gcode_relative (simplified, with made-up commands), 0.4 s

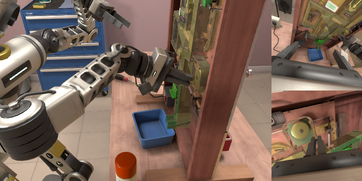R 592 105 320, 87 32 -37, -35 -12 -93, 8. L 335 322 392, 86 -10 -50, 5 -96 28, 110. Camera 596 -469 660, -22 80 -56, 97 26 0

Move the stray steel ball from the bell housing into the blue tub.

T1 G91 G1 X-15.7 Y-5.8 Z6.6 A0.0 B0.0 C0.0 S6.2
